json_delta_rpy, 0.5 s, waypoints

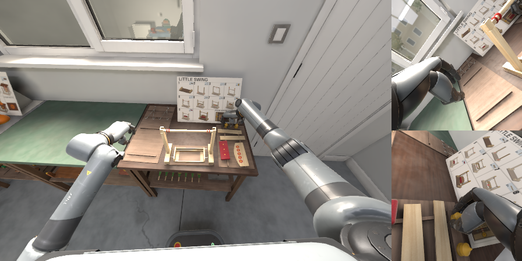R 731 -227 796, 2 2 -100, 68 73 3, 13, tips 17 30 123, 25 58 124, 6 60 124, -13 41 58. L 531 292 943, 37 8 -92, -90 25 -34, 30, tips 17 -23 124, 26 -70 125, 6 -70 125, -13 -40 66. Base. Camera 129 -3 1416, 67 -3 -74, -4 -100 0

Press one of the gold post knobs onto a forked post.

{"right": {"position": {"x": -0.7, "y": -0.3, "z": 18.1}, "rotation": {"roll": -0.1, "pitch": 0.0, "yaw": 0.4}, "grip": 0.00, "thumb": {"thumb_x": 1.0, "thumb_y": 15.0, "thumb_z": -4.0}, "index": {"index_x": -1.0, "index_y": -8.0, "index_z": -2.0}, "middle": {"middle_x": 0.0, "middle_y": -11.0, "middle_z": -4.0}, "ring": {"ring_x": 0.0, "ring_y": 1.2, "ring_z": -1.2}}, "left": {"position": {"x": -0.2, "y": 0.0, "z": 0.1}, "grip": 0.31, "thumb": {"thumb_x": 0.1, "thumb_y": 0.1, "thumb_z": 0.0}, "index": {"index_x": 0.1, "index_y": 0.0, "index_z": 0.0}, "ring": {"ring_x": -0.1, "ring_y": 0.0, "ring_z": 0.1}}}
